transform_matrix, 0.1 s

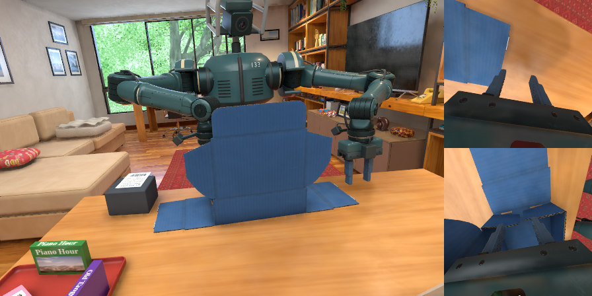R 477 -127 84, 3 1 -100, -100 -9 -3, 57. L 440 303 45, 0 2 -100, -15 99 2, 50. Base. Camera 1118 -109 377, -96 2 -29, 4 100 -7
right matrix: 0.090 -0.996 0.027 0.477 -0.996 -0.090 0.006 -0.127 -0.003 -0.027 -1.000 0.084; gripper: 0.057
left matrix: -0.989 -0.146 0.002 0.440 -0.146 0.989 0.022 0.303 -0.006 0.021 -1.000 0.045; gripper: 0.050
base: 0.000 0.000 0.000

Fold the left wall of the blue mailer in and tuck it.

right matrix: 0.091 -0.996 0.009 0.475 -0.996 -0.091 0.001 -0.130 0.000 -0.009 -1.000 0.069; gripper: 0.059
left matrix: -0.995 -0.098 0.007 0.442 -0.098 0.995 0.033 0.313 -0.010 0.032 -0.999 0.024
